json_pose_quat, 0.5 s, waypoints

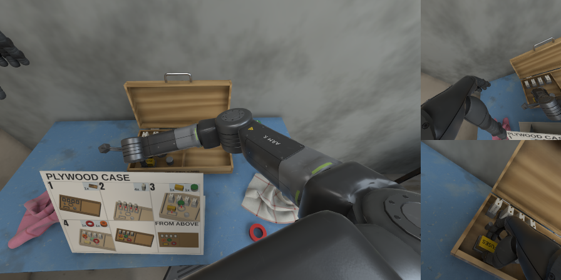R 523 76 46, -2 15 -99, 93 -35 -8, 31, tips 15 22 124, 23 68 125, 7 68 125, -10 42 56, -22 41 52. L 456 197 495, 0 0 -100, -100 0 0, 96, tips 15 12 123, 21 -106 124, 4 -106 125, -13 -107 122, -28 -104 102. Base. Head -22 50. Camera 70 -27 650, 59 -24 -77, -37 -93 1
{"right": {"position": [0.523, 0.076, 0.046], "rotation": [0.068, -0.822, -0.564, -0.032], "gripper": 0.031, "thumb": [0.015, 0.022, 0.124], "index": [0.023, 0.068, 0.125], "middle": [0.007, 0.068, 0.125], "ring": [-0.010, 0.042, 0.056], "little": [-0.022, 0.041, 0.052]}, "left": {"position": [0.456, 0.197, 0.495], "rotation": [0.003, 0.707, -0.707, 0.000], "gripper": 0.096, "thumb": [0.015, 0.012, 0.123], "index": [0.021, -0.106, 0.124], "middle": [0.004, -0.106, 0.125], "ring": [-0.013, -0.107, 0.122], "little": [-0.028, -0.104, 0.102]}, "base": [0.000, 0.000, 0.000], "head": [-0.384, 0.872]}

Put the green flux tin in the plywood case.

{"right": {"position": [0.524, 0.071, 0.087], "rotation": [0.070, -0.821, -0.566, -0.033], "thumb": [0.015, 0.024, 0.124], "index": [0.023, 0.069, 0.125], "middle": [0.007, 0.069, 0.125], "ring": [-0.010, 0.041, 0.064], "little": [-0.021, 0.039, 0.058]}, "left": {"rotation": [0.002, 0.707, -0.707, 0.000]}}
